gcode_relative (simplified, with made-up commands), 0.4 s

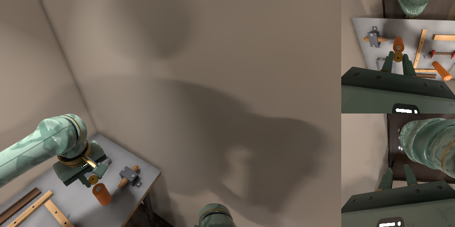R 214 -120 872, 1 0 -100, -94 34 -1, 33. L 369 208 1041, 1 1 -100, -66 75 0, 25. Base. Camera 112 -7 1518, 74 -6 -66, -8 -100 0

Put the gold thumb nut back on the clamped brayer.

T2 G91 G1 X-0.8 Y0.2 Z-14.3 A0.0 B0.0 C0.0 S14.8
